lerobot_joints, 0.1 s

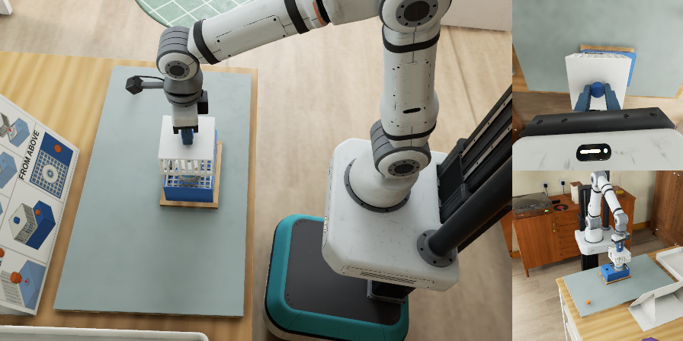R joints -8 11 109 0 60 -8, 510 63 1034, 0 0 -100, 27 -96 0, 24. Torso joints 457. Base. Camera 339 610 1816, 2 -53 -85, -99 -15 7
{"j1.pos": -8.0, "j2.pos": 11.5, "j3.pos": 108.9, "j4.pos": 0.1, "j5.pos": 59.7, "j6.pos": -7.7, "grip.pos": 22, "t1.pos": 457.1, "forward.pos": 0.0, "left.pos": 0.0, "turn_left.pos": 0.0}

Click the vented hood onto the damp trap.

{"j1.pos": -7.7, "j2.pos": 13.1, "j3.pos": 111.5, "j4.pos": -0.4, "j5.pos": 55.2, "j6.pos": -6.1, "grip.pos": 0, "t1.pos": 457.2, "forward.pos": 0.2, "left.pos": 0.0, "turn_left.pos": 0.0}
